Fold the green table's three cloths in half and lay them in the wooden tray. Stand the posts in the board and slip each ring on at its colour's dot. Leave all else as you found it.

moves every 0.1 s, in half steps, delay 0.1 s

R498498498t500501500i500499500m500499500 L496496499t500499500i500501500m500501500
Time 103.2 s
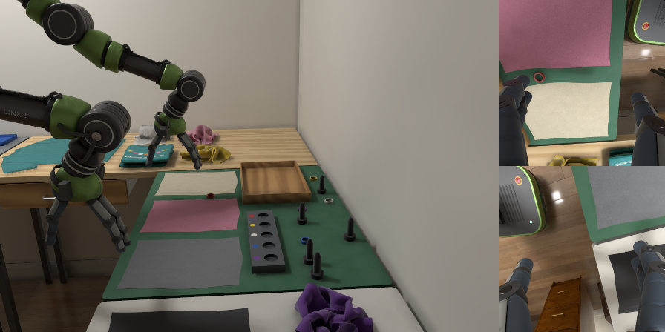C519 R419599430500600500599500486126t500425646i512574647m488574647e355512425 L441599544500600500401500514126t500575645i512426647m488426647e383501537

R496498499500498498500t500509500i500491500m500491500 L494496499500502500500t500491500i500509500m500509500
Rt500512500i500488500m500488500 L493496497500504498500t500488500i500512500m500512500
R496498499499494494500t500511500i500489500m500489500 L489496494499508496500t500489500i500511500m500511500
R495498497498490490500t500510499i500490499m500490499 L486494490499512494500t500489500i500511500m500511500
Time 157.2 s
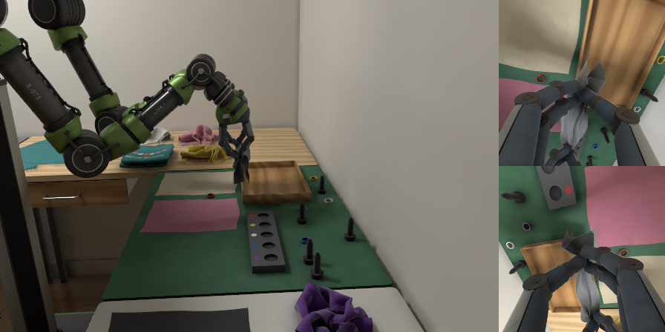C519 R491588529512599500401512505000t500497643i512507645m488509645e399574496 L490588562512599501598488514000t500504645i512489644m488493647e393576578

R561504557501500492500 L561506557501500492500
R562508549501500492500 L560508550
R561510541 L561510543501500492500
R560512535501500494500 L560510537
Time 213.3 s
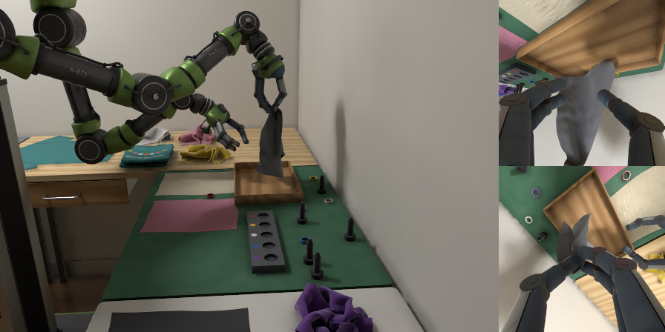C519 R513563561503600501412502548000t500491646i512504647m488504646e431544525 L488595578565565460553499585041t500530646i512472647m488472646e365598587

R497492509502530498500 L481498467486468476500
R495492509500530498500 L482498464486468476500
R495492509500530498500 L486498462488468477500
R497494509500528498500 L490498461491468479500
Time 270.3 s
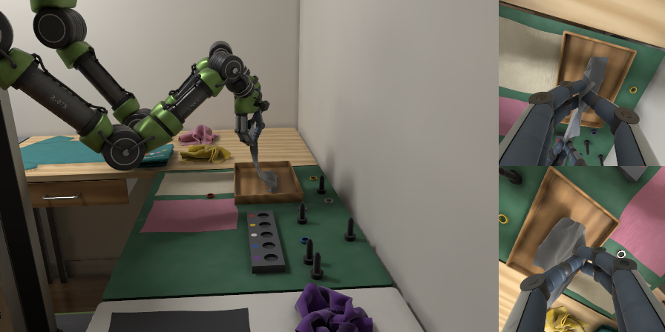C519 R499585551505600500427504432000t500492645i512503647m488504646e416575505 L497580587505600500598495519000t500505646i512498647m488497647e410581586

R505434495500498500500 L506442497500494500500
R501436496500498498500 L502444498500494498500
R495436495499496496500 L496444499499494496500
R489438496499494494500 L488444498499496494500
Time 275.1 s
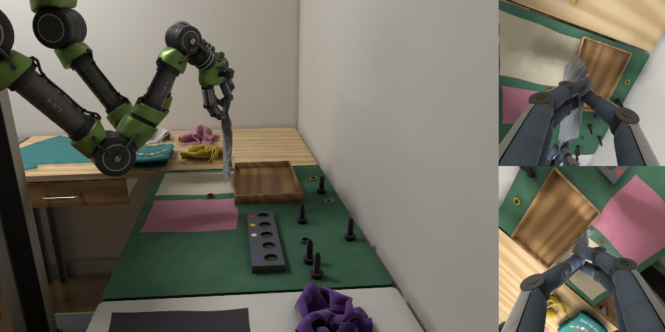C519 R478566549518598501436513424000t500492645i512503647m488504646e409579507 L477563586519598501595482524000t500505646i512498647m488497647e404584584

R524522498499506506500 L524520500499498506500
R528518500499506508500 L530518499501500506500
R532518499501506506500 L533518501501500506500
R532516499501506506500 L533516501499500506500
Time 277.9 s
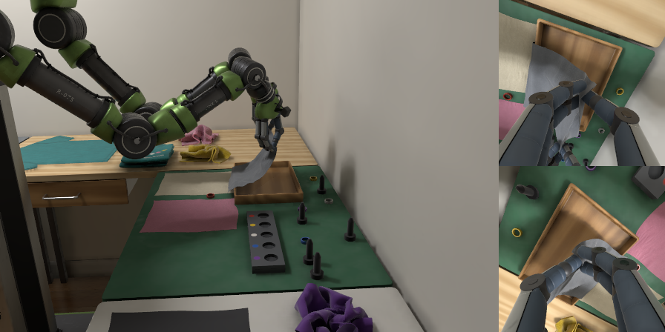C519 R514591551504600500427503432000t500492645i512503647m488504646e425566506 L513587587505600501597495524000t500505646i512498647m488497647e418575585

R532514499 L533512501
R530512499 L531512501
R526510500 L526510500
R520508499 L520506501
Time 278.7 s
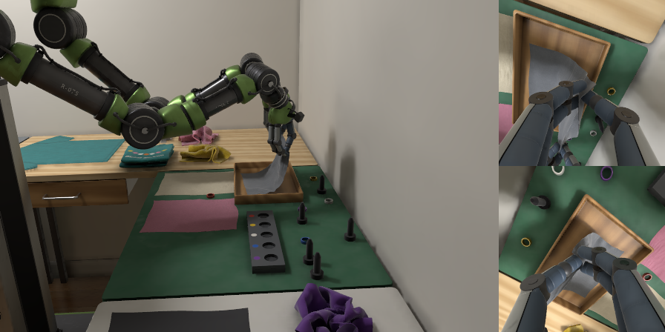C519 R522594551504600500427503432000t500492645i512503647m488504646e430561506 L521591588505600501597495524000t500505646i512498647m488497647e422571585

hold
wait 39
R500502498 L498500498
R499506496 L498504498
R499512496500498502500 L498510500500500502500
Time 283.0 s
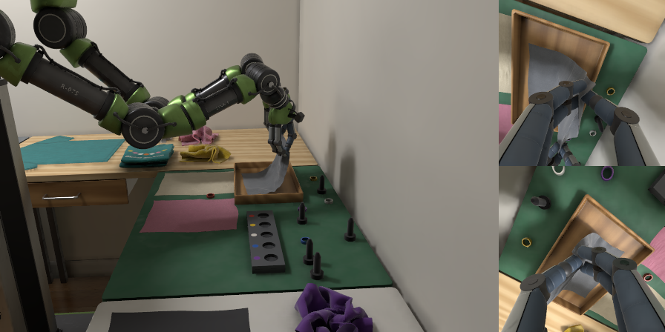C519 R523595551505600500427503432000t500492645i512503647m488504646e430561506 L521591588505600501597495524000t500505646i512498647m488497647e422571585

R499518496500496502500 L496516501
R499524496500496502500 L494520501499500504500
R497526496498496502500 L490522502
R491526495499496504500 L484520500
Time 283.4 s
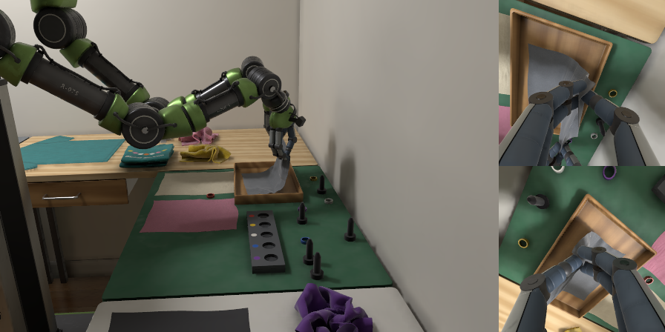C519 R523598551503600500428503430000t500492645i512503647m488504646e430561506 L521594588504600500597496524000t500505646i512498647m488497647e421571586

R485524496 L478520499501500504500
R481520495501498504500 L472518500
R479518495 L469516499501500504500
R477518495 L467516499
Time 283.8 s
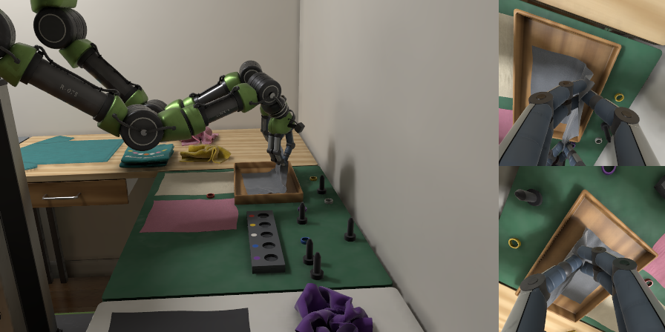C519 R521602551501600500429501429000t500492645i512503647m488504646e429563505 L517598588502600500597498524000t500505646i512498647m488497647e418574586

R477518495498500502500 L465518499
R475518498 L468518501500498502500
R475516498 L468520501
R475518496 L470520501
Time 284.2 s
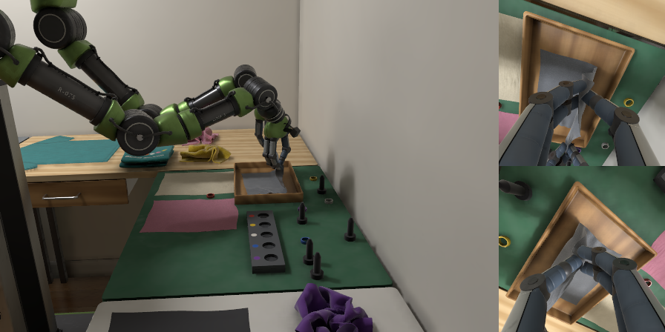C519 R518605551500600500429500429000t500492645i512503647m488504646e427565505 L512601588501600500597499524000t500505646i512498647m488497647e415577586

R475520496 L467520499
R477518495 L467520499
R477518495 L467522499
R477518495 L469522499
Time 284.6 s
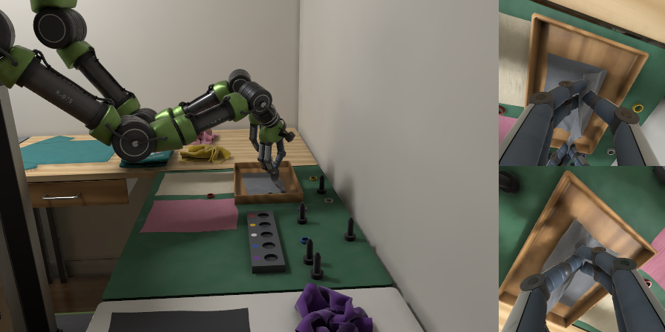C519 R514608550500600500429500429000t500492645i512503647m488504646e424569504 L508604587500600500597500525000t500505646i512498647m488497647e411580586

R475518496 L469522499
R477520495 L472522500
R477520497 L474524500
R481520497 L476526500
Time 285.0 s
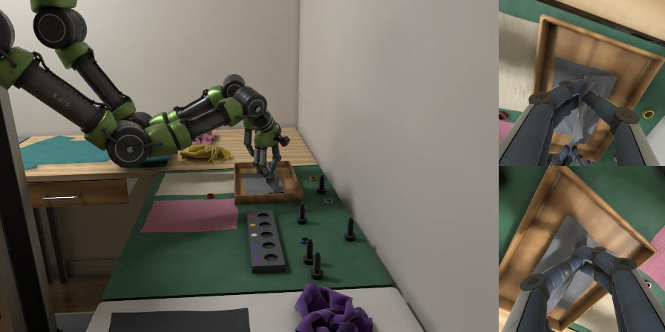C519 R510611550500600500429500429000t500492645i512503647m488504646e420572504 L503608587500600500597500525000t500505646i512498647m488497647e406584586

R481520497 L476528500
R483520496 L478530499
R483522496 L478530499
R483522496 L478530499
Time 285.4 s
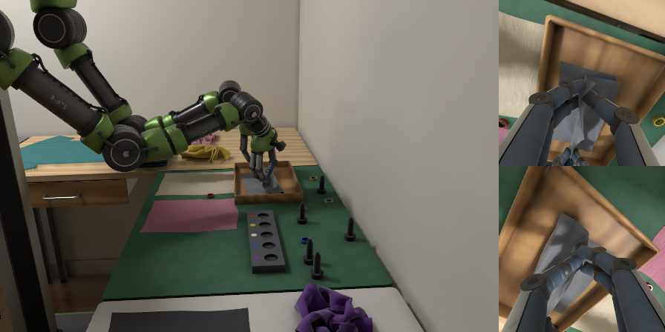C519 R508615550500600500429500429000t500492645i512503647m488504646e418574503 L500613587500600500597500525000t500505646i512498647m488497647e402586586

R483520496 L480530499
R485518496 L480528501
R488518498 L482524501
R490514498 L486518500
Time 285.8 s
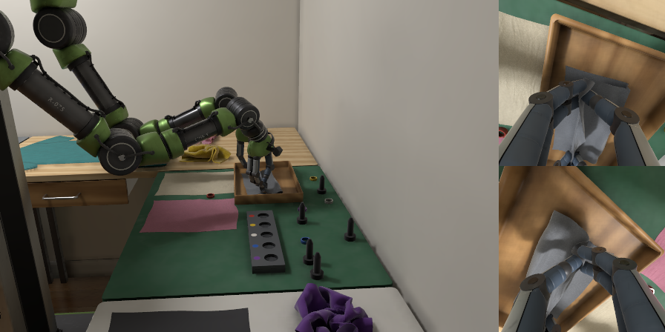C519 R505619550500600500429500429000t500492645i512503647m488504646e415577502 L497618587500600500597500525000t500505646i512498647m488497647e398588586

L490512500
R495502497
R497500496 L496502501
hold
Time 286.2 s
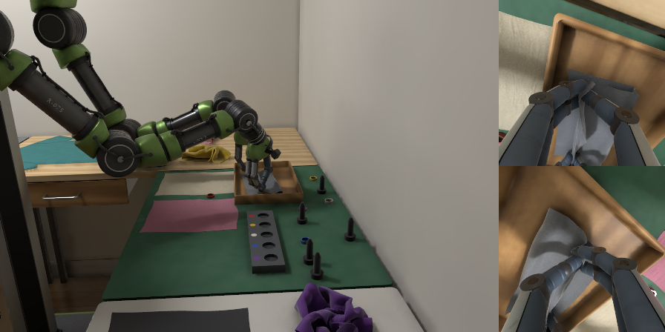C519 R504620550500600500429500429000t500492645i512503647m488504646e414578502 L496620587500600500597500525000t500505646i512498647m488497647e396589586

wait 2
Rt500511495i500492496m500494497 Lt500487493i500510495m500510495
Rt500502497i500501498m500502499 Lt500497497i500500498m500501498
Rt500492500i500511500m500512501 Lt500508499i500490499m500491499
Rt500489500i500515500m500515501 Lt500512500i500486500m500487500
R498498498t500488501i500515501m500514501 Lt500513500i500486500m500486500
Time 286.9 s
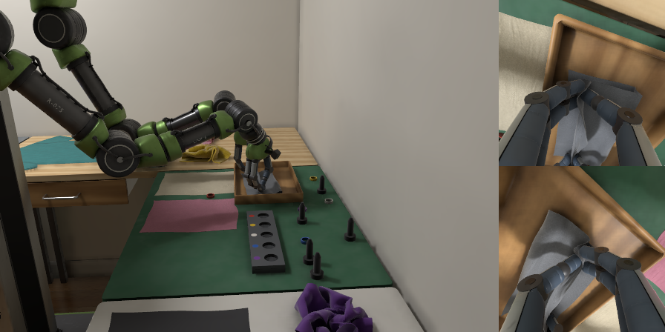C519 R504620550500600500429500429003t500489644i512508646m488509646e414578502 L495620587500600500597500525000t500508645i512493646m488493646e395589586

Rt500494501i500508501m500507501 Lt500508500i500492500m500492500
Rm500502500 Lt500503500i500497500m500497500
hold
Lt500499500
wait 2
R496498499
hold
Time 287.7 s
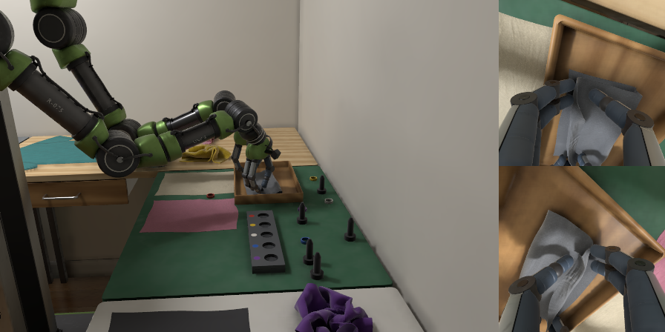C519 R504620550500600500429500429022t500480646i512519647m488518647e414578502 L495620587500600500597500525018t500518645i512483646m488483647e395589586

hold
R496498499 L498496498
R494498499 L496494499
R490496498 L494490499
R486496498 L492488499
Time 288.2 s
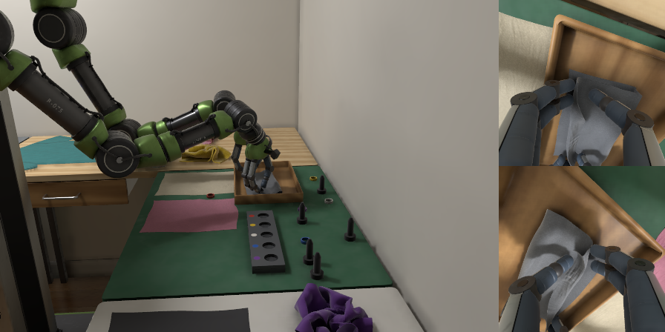C519 R504620550500600500429500429022t500480646i512519647m488518647e414578502 L495620587500600500597500525018t500518645i512483646m488483647e395589586

R484494498 L492486499
R482492499 L490484500
R482490499 L490482498
R480488499 L488480498
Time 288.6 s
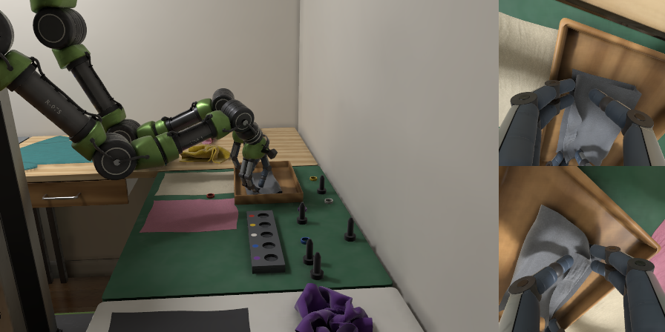C519 R501619550500600500429500429022t500480646i512519647m488518647e411580501 L494618587500600500597500525018t500518645i512483646m488483647e395590586

R477486497 L488476498
R477482497 L488474498
R477476497 L488472498
R478472499 L488470498
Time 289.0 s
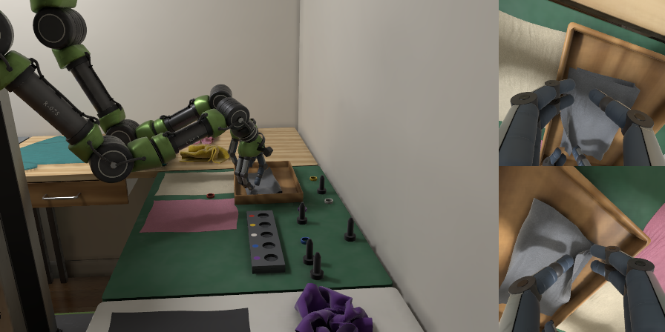C519 R498617549500600500429500429022t500480646i512519647m488518647e409581501 L492614587500600500597500525018t500518645i512483646m488483647e395590586

R478466499 L488466500
R478458499 L490464500
R479450497 L492462499
R479446497 L492460499
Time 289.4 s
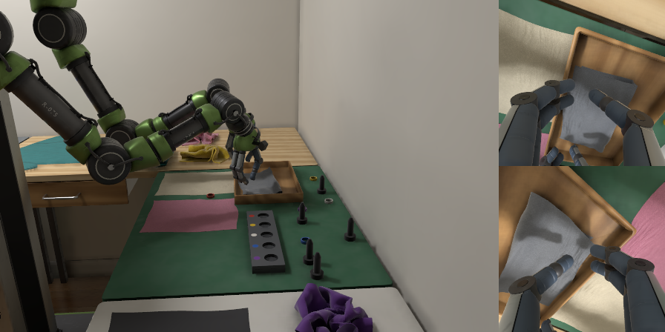C519 R495613549500600500429500429022t500480646i512519647m488518647e408582501 L491610587500600500597500525018t500518645i512483646m488483647e395590586

R479448497 L492462499
R484456498 L492468499
R488468498 L494478499
hold
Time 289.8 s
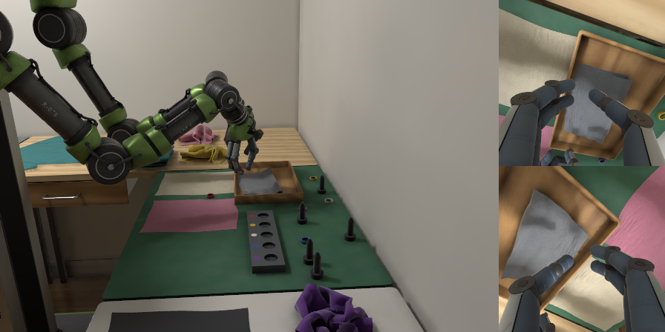C519 R492604549500600500429500429022t500480646i512519647m488518647e408582501 L490603587500600500597500525018t500518645i512483646m488483647e397589586

R496492499
hold
hold
R498500498t500496500i500503500m500504500 L498500498t500505500i500495500m500496500
R496502499t500488500i500512500m500512500 Lt500513500i500487500m500487500
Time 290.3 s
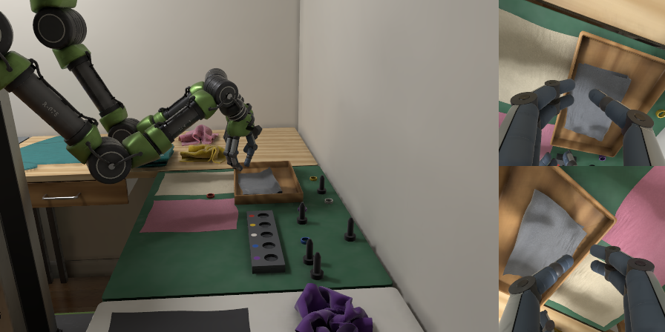C519 R491602549500600500429500429022t500480646i512519647m488518647e408582501 L490603587500600500597500525018t500518645i512483646m488483647e397589586

R494504499t500482500i500518500m500519500 L498504498t500520500i500480500m500480500
R492506499 L498506498
R490508500 L498508498t500510500i500490500
R490510500 L496510499
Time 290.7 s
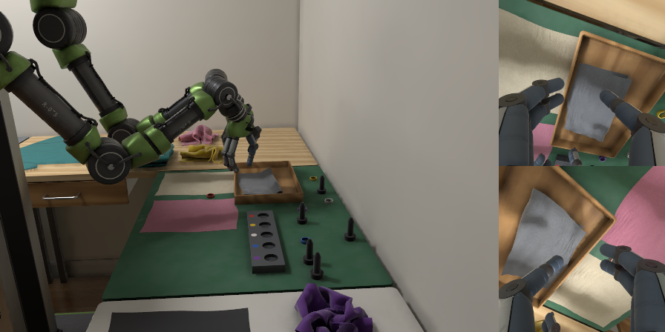C519 R491603549500600500429500429052t500465646i512534647m488534647e408582501 L490603587500600500597500525051t500535645i512466646m488466647e397589586

R488512498 L496512499
R488512498 L496512499
R488512498 L496512501
R488512500 L498510500
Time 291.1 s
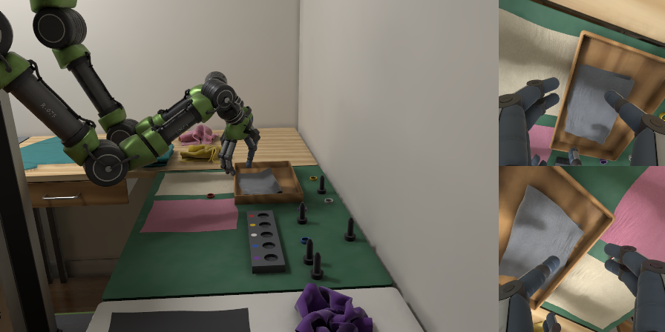C519 R489605549500600500429500429059t500462646i512537647m488538647e405584500 L489606587500600500597500525059t500539645i512463646m488463647e395589586

R488512500 L498510500
R488512500 L498512498
R488514498 L496514499
R490516498 L496518499
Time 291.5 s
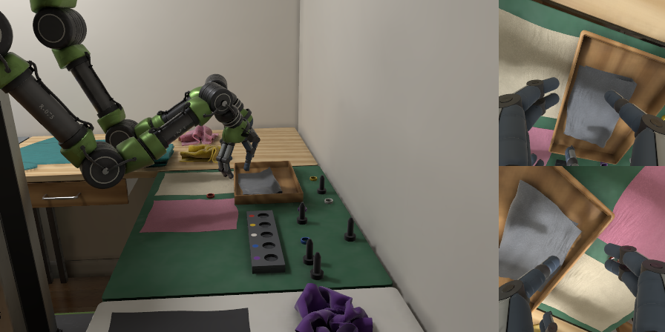C519 R488607549500600500429500429059t500462646i512537647m488538647e404584500 L489607587500600500597500525059t500539645i512463646m488463647e395590586

R492522499 L496522499
R494526499 L498526498
R496528499 L498528498
R498530498 L498530500
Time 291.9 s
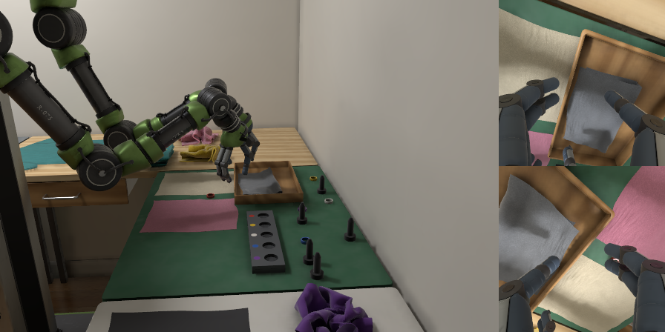C519 R486611549500600500429500429059t500462646i512537647m488538647e402586499 L489611587500600500597500525059t500539645i512463646m488463647e393590586

R498532498 L498532500
R498532498 L498532500
R498530498 L498530498
R498526500 L498526498
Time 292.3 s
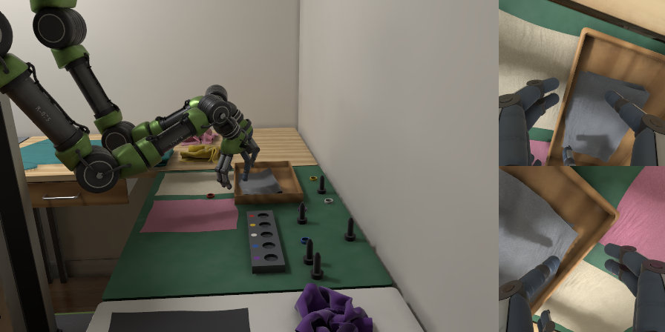C519 R486616549500600499429499429059t500462646i512537647m488538647e401587498 L489616587500600500597500525059t500539645i512463646m488463647e391591586

R498520500 L498520498
R498512500 L500512500
R498506498 L500506500
hold
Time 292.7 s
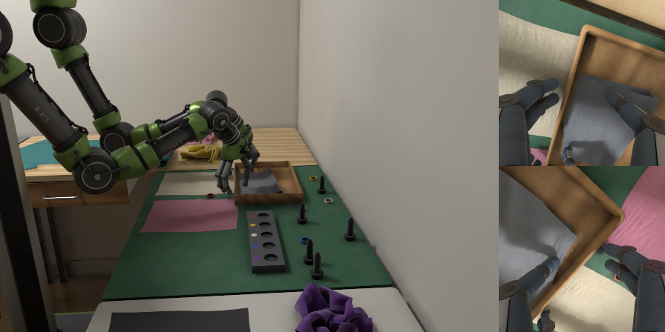C519 R486620549500600499429499429059t500462646i512537647m488538647e400587498 L489620587500600500597500525059t500539645i512463646m488463647e390592586

hold
L498498498
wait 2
R500498500
L500498500
R504498499 L504498499
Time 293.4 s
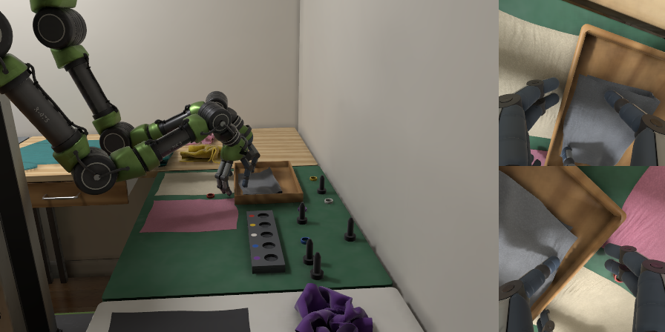C519 R486620549500600500429500429059t500462646i512537647m488538647e400587498 L489621587500600500597500525059t500539645i512463646m488463647e390592586

R506500499 L506498499
R510500500 L508498499
R512498500 L510498500
R512498500 L512498500
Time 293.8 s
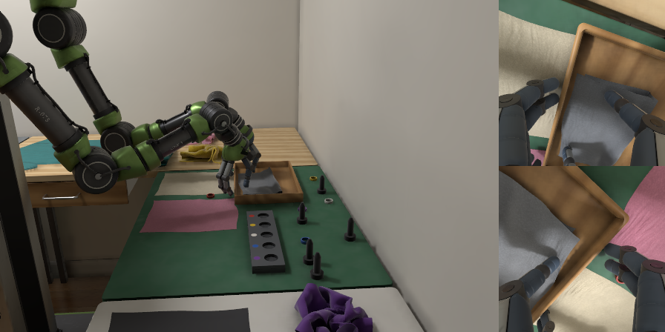C519 R487621549500600500429500429059t500462646i512537647m488538647e401587498 L490621587500600500597500525059t500539645i512463646m488462647e391591586

R512498500 L512498500
R512498498 L512498500
R514498500i500499499 L512498500m500503500
R514498500 L512498500
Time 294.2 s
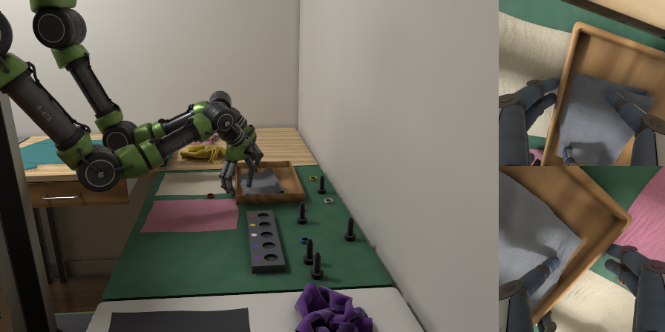C519 R489621549500600500429499429059t500462646i512538647m488538647e402586499 L492620587500600500597500525060t500539645i512463646m488460647e392591586

R514498500 L512498500m500504499
R514498500 L512500500m500504499
R512498498 L512500498
R512498498 L510498498m500504500
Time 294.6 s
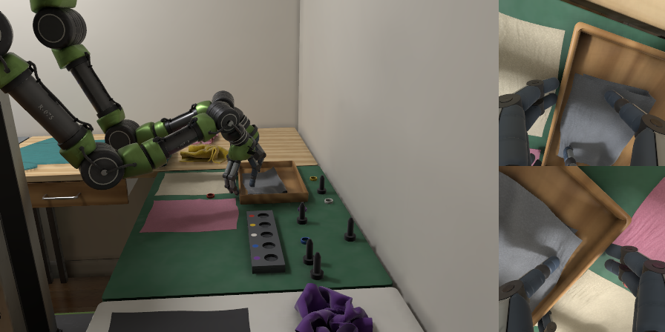C519 R492620549500600500429500429059t500462646i512538646m488538647e404584499 L494621587500600500597500525060t500539645i512463646m488462646e394590586

R510498498 L510498498
R508498499
L506498499
R502500500i500499501 L502498500
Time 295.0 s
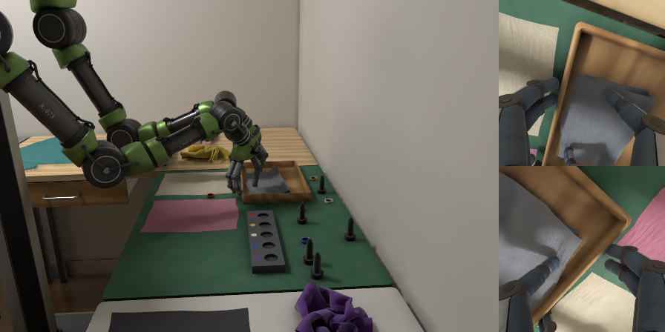C519 R494620549500600500429500429059t500462646i512538646m488538647e406584500 L496621587500600500597500525059t500539645i512463646m488462647e396589586

hold
hold
Ri500499500
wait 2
R498496498t500509500m500492500 Lt500492500i500508500m500501500
R496496499t500502500i500498500m500499500 L496496499t500498500i500501500m500502500
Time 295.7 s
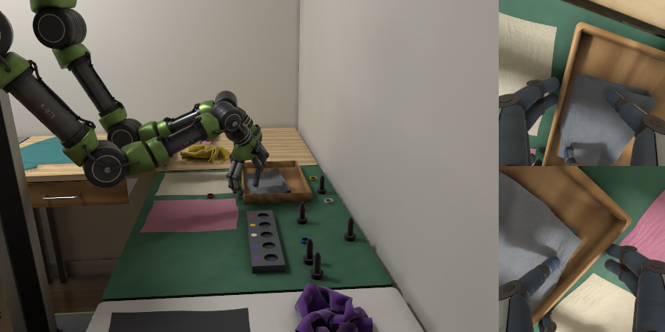C519 R494620549500600500429500429057t500463646i512538647m488537647e406583500 L496621587500600500597500525057t500537646i512464646m488462647e396589586

R493492497t500505499i500495499m500496500 L494492499t500495499i500503499m500505499
R489486496t500507498i500491499m500495499 L490486500t500493498i500505499m500509499
R487478494t500511497i500490498m500492498 L486478500t500489498i500508499m500510499
R484470490t500508498m500494499 L482468501
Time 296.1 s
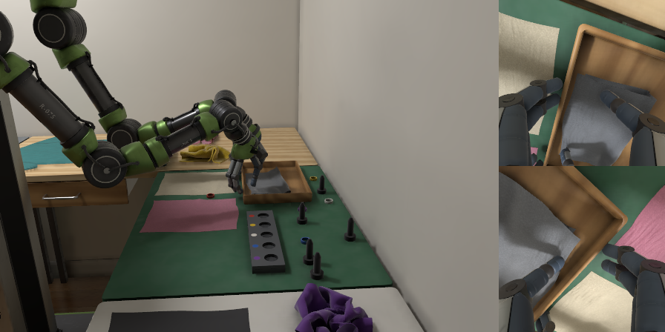C519 R494619549500600500429500429045t500470645i512533646m488532646e406584499 L496619587500600500597500525047t500531644i512468646m488466646e396589586

R484460486t500510498i500489499m500490499 L478460501t500490498i500510499m500512498
R481454483t500509498i500490499m500491499 L472454502t500491498i500509498m500511498
R479450479t500508499m500492499 L464454503t500492499i500509499m500510499
R478452475502500500500t500492503i500504502m500503502 L452458505t500507503i500496502m500497502
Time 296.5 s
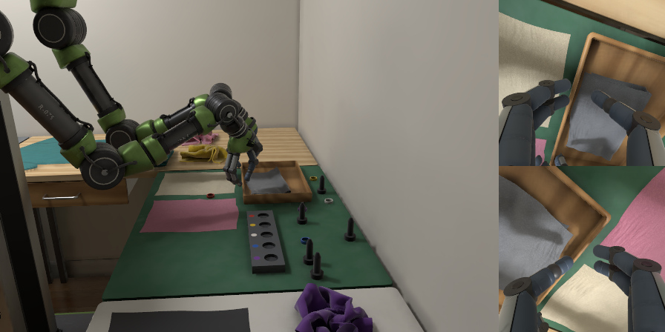C519 R491613547500600500429500429023t500482642i512521645m488521645e405584499 L492613587500600500597500525023t500519642i512479644m488478644e395590586

R477456469502502498500i500506502m500506502 L440466507
R475464465t500491503 L429476509
R474470460499504496500 L415488511
R473478456499504496500 L403498513500498502500i500499500
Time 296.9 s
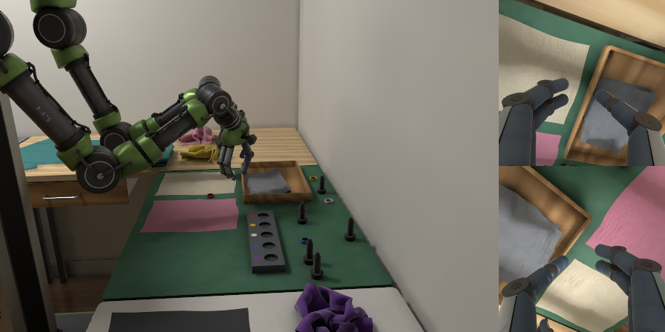C519 R488606542501600501429501430035t500473645i512525647m488526646e403586497 L483608589501600500597499525035t500527645i512474647m488475647e390592586

R472484452499506496500 L395504514
R472486452501506496500 L393508512
R472488452501506496500 L391510513500498502500
R472486452499506494500 L389512513
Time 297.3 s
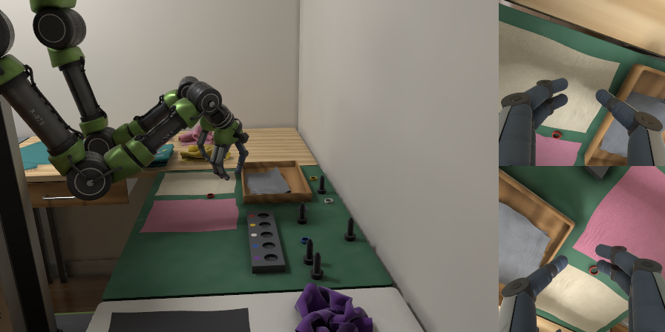C519 R483604534504600501427504432036t500473646i512526647m488526646e398589493 L466609591500600500597500526036t500527645i512474647m488474647e376596587

R472486452499504494500 L389510515500496502500
R470488452499504494500 L391510515
R473488454499504496500 L397510514
R475490455499506496500 L405510512
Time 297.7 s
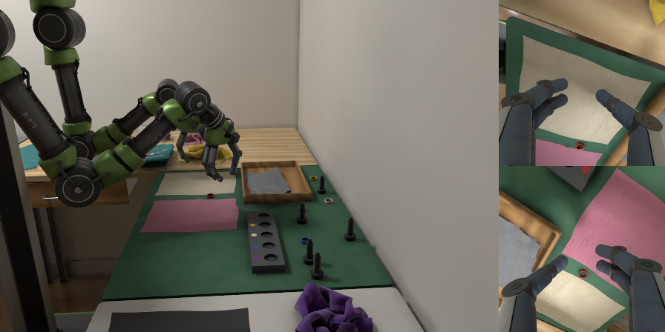C519 R479602527508600501425506434036t500473646i512526647m488526646e393592489 L448611593500600500596500527036t500527645i512474647m488474647e359598588

R480490463 L419508510
R483492468500504498500 L432506508500498502500
R487494478500502498500 L450504506
R490496485 L464504503
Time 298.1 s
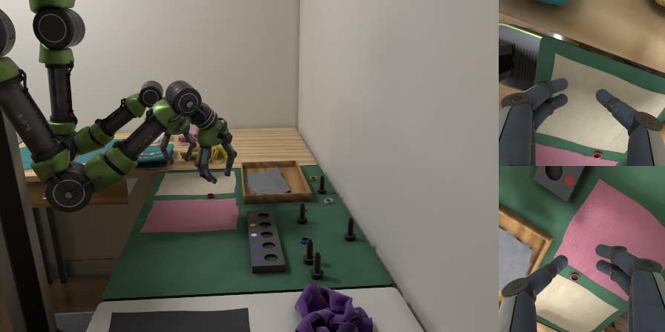C519 R476600521509600500423507436036t500473646i512526647m488526646e389593487 L435612595499600500596500528036t500527645i512474647m488474647e344597587

hold
L490500502
hold
hold
hold
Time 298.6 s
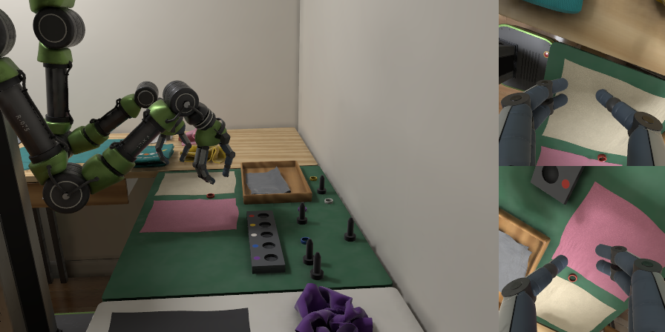C519 R475600519510600500423507436036t500473646i512526647m488526646e388594486 L432613596499600500596501528036t500527645i512474647m488474647e339597587

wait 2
R500498498498498498500
R499500496495494497500
R501500494493490493500
R501500494489486492500
R503500491484484490500
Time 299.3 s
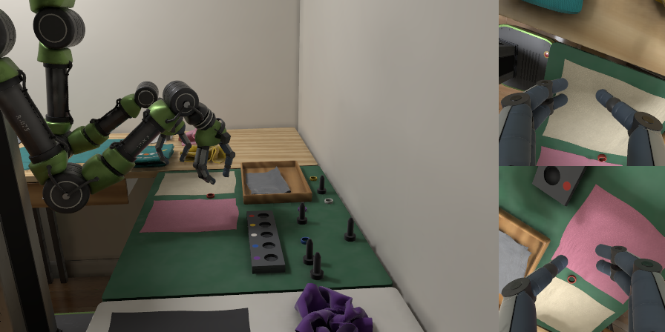C519 R475600519511599498425507434036t500473646i512526647m488526646e388594486 L432613596499600500596501528036t500527645i512474647m488474647e339597587

R505500491480480489500
R506500489478474487500
R508498489476470486500
R510496488471466484500
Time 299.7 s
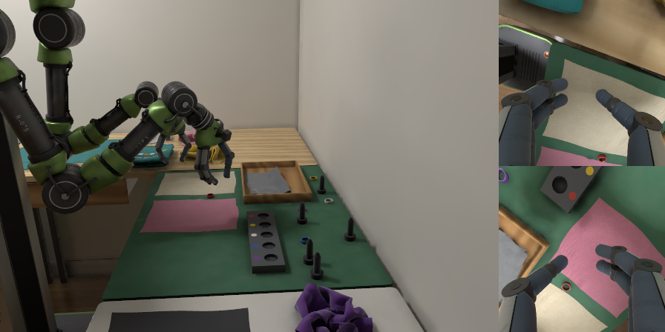C519 R477600517518598490433504426036t500473646i512526647m488526646e387594486 L432613596499600500596501528036t500527645i512474647m488474647e339597587

R513494490469464482500
R517492491464460479500
R519490493462456477500
R520488497460452476500
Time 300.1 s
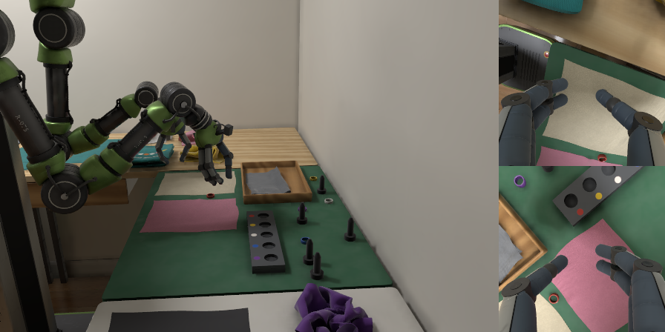C519 R480599515532592477452495412036t500473646i512526647m488526646e385594487 L432613596499600500596501528036t500527645i512474647m488474647e339597587

R520484501456448476500
R521480505454444475500
R524476511452442475500
R523474519451438473500
